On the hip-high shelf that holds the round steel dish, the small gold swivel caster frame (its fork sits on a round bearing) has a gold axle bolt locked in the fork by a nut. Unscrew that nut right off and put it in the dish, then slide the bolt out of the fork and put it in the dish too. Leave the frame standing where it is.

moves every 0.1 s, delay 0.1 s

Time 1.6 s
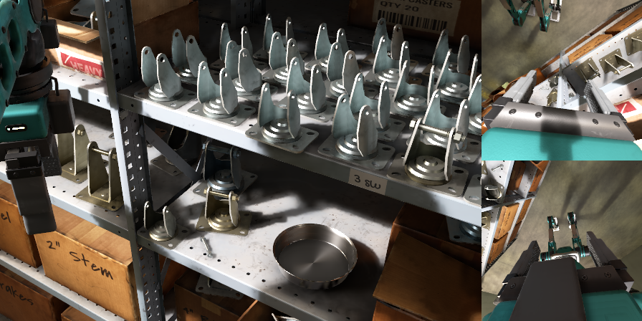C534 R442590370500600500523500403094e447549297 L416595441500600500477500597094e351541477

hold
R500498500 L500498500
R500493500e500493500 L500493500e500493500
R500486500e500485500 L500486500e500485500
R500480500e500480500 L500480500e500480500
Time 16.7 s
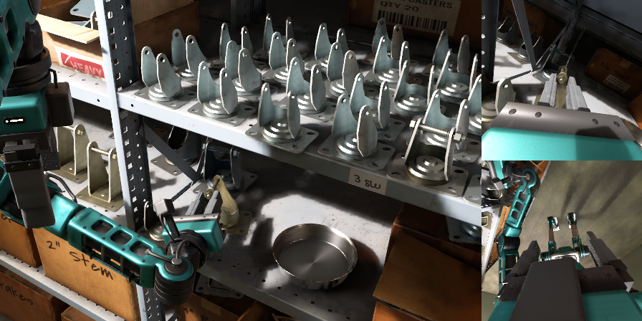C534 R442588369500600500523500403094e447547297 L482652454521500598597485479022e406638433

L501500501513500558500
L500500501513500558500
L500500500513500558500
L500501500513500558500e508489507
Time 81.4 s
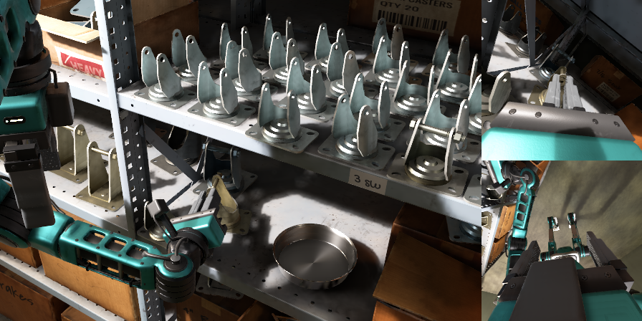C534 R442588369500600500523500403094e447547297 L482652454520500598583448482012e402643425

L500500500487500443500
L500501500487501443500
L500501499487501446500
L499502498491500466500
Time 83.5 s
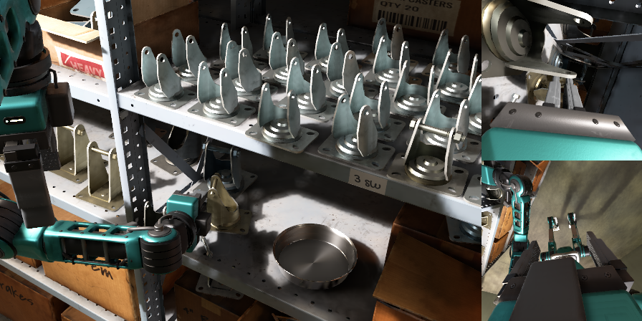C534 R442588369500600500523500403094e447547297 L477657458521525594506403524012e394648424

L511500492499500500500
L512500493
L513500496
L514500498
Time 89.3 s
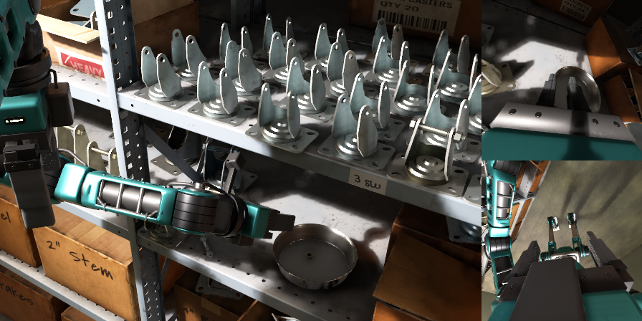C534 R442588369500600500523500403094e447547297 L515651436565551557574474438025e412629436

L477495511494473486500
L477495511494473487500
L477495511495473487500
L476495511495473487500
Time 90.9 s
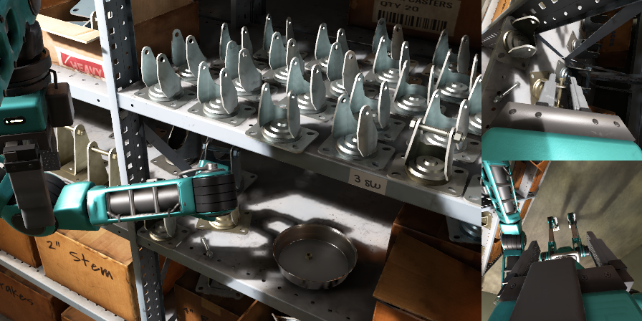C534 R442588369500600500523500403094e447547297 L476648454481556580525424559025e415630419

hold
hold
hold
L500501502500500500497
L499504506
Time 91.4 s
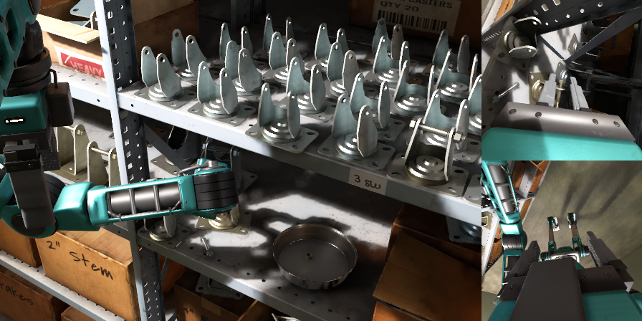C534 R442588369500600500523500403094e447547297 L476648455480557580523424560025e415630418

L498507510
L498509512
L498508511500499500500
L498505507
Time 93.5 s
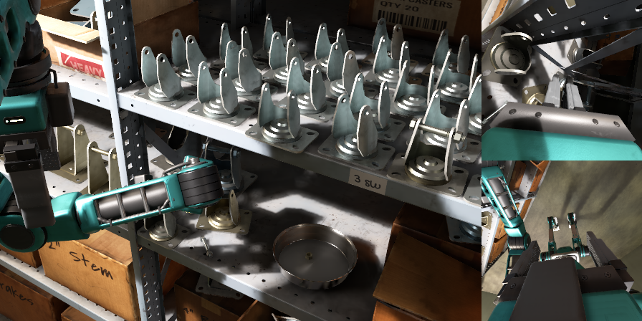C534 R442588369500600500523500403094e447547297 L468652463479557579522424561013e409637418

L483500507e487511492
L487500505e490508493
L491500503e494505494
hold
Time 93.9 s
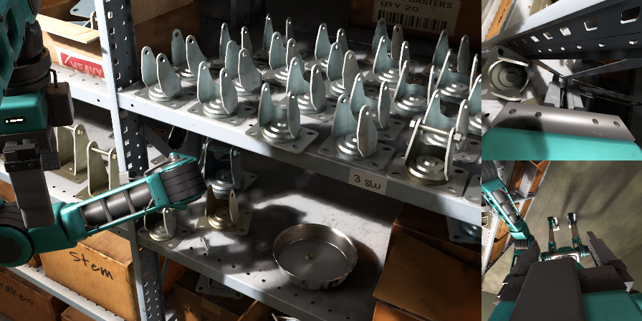C534 R442588370500600500523500403094e447547297 L462652465479557580522424561013e404642414

L499500500
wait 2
L499499498
L498497495
L498496490
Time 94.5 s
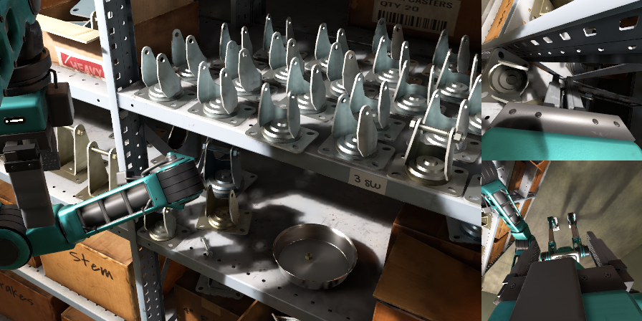C534 R442588369500600500523500403094e447547297 L461652465479557580522424561013e403643413

L499494485
L505493480501501500500
L513493477501504501500
L522495476502509502500
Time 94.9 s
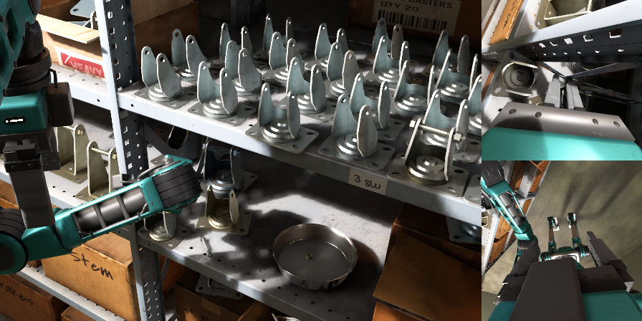C534 R442588369500600500523500403094e447547297 L461649459480556580523423560013e403642410

L529496477504516503500
L535497480505523504500
L538499482506527505500
L539500485506528506500
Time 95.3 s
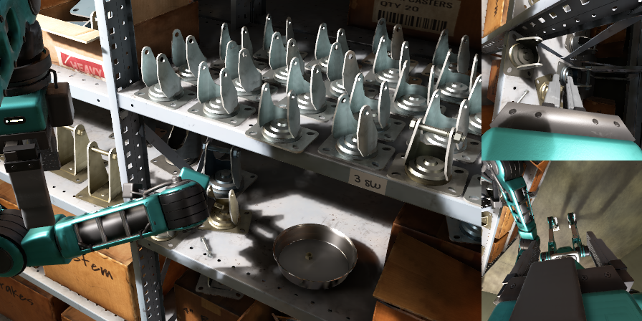C534 R442588369500600500523500403094e447547297 L474647449496551586539422549013e405640407

L538501488506529506500
L539502491506529506500
L538502492506529506500
L538502492506529506500
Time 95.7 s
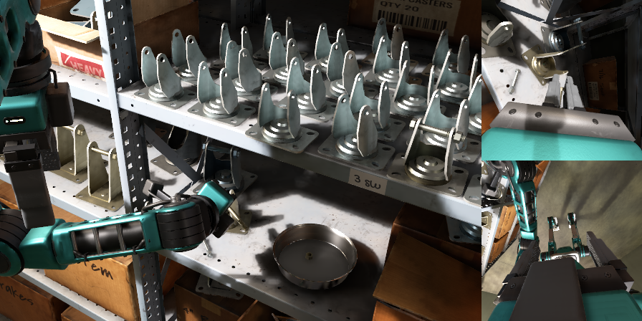C534 R442588369500600500523500403094e447547297 L491648444528544585561423520013e404641409

L538502491506529506500
L538502490506529506500
L537503490506529506500
L537503490505529506500
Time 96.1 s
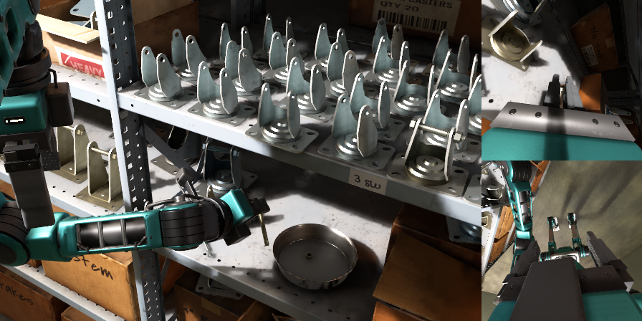C534 R442588369500600500523500403094e447547297 L507648440558542570569430484013e405641415

L536504489505529507500
L534505489505529508500
L533507489504529509500
L530508490503527510500
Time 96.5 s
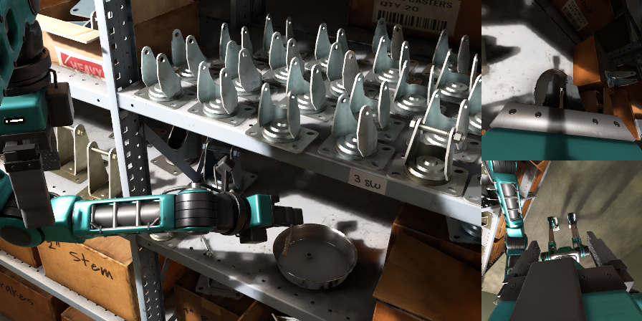C534 R442588369500600500523500403094e447547297 L523651435578545544562440450013e408638423

L525508491503524510500
L518505494502518507500
L511503497501512504500
L505501499
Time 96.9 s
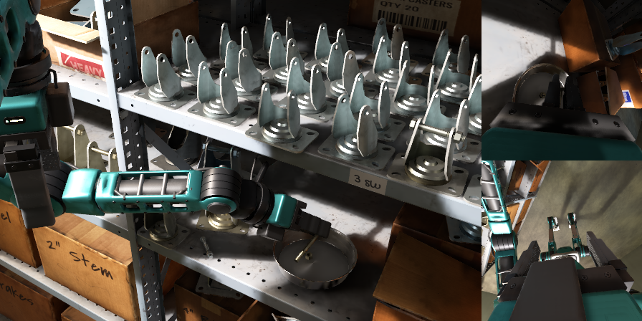C534 R442588369500600500523500403094e447547297 L534654431582554517548450428013e416628429

hold
L500500500
hold
L500501500500500501500
L501504500
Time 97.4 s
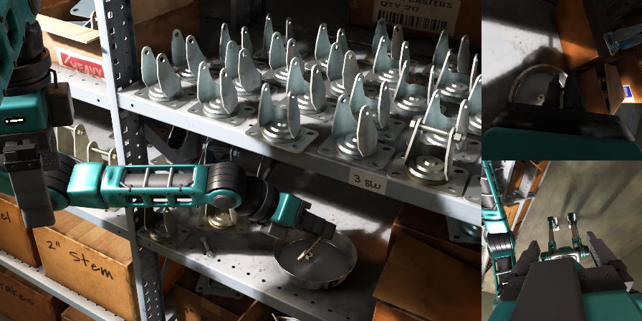C534 R442588369500600500523500403094e447547297 L535654431582555514545451425013e417626429

L502508500500500502500
L502514499499500504500
L502518499499501505500
L502516499499501504500
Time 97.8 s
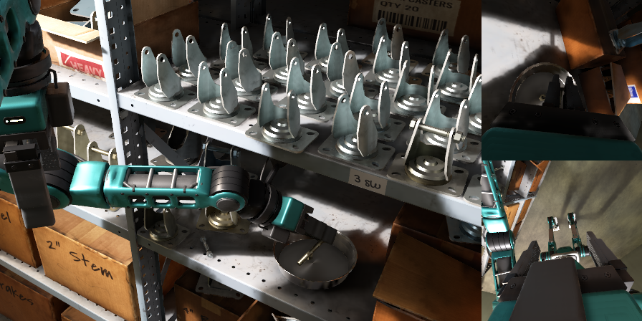C534 R442588369500600500523500403094e447547297 L536658431580559513547453426013e419624428

L501510500499500502513
L500505500500500501500
hold
hold
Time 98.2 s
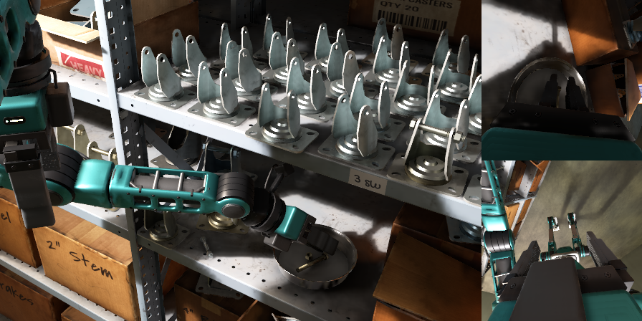C534 R442588369500600500523500403094e447547297 L537663431578562512548454426025e421621426

hold
hold
L499496499
L498490499500500499511
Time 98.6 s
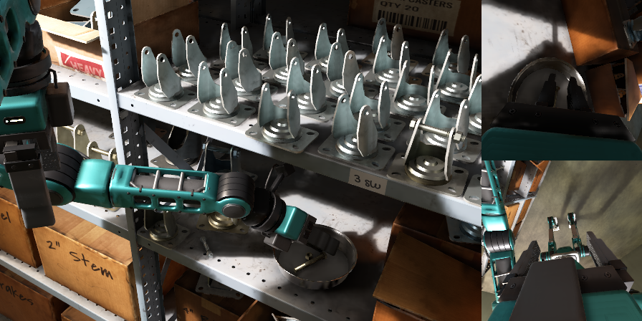C534 R442588369500600500523500403094e447547297 L537663431578562512548454426026e421620426

L495482497500500497500
L490477492501500496523
L485475483501499494500
L481475474501500492522
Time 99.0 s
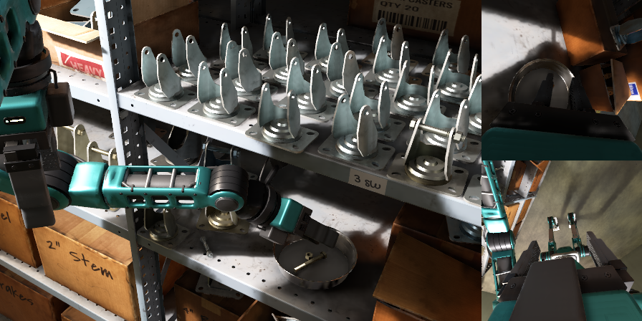C534 R442588370500600500523500403094e447547297 L534656429580559512547453425038e417626429

L478479466501500491500e479527491
L477483461502500489500e478527484
L478487461502500490500
L481489467501500491500
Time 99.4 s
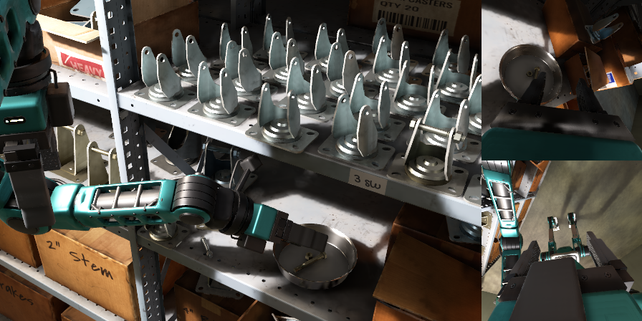C534 R442588369500600500523500403094e447547297 L525646415587547514540448424060e408638425

L487492477500500494500
L492495486500500496500
L496498493
hold
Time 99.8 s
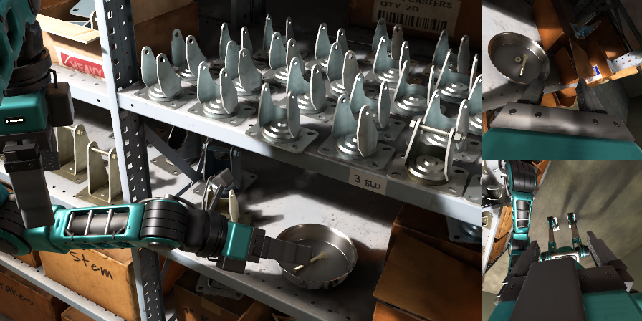C534 R442588369500600500523500403094e447547297 L519643404591538515535446424060e403643421

hold
L501500500
hold
hold
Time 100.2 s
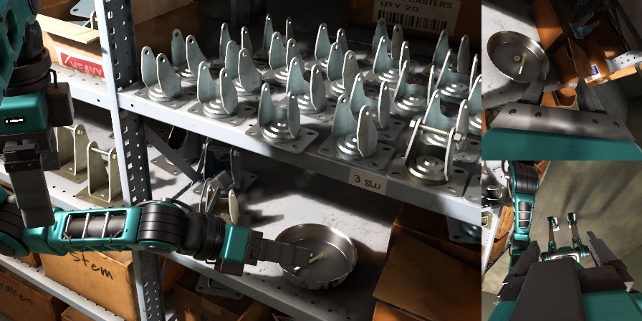C534 R442588369500600500523500403094e447547297 L519643403591538515535445424060e402643420

hold
hold
hold
hold
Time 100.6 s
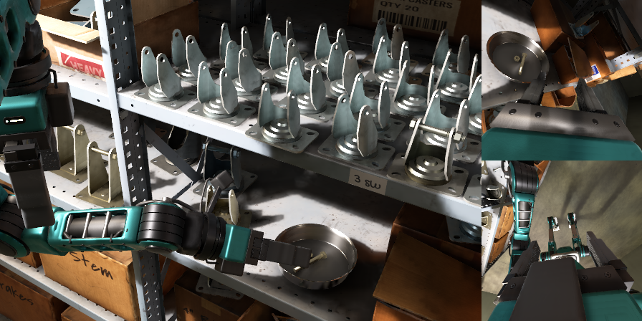C534 R442588369500600500523500403094e447547297 L519642403591538515535445424060e402643420

done
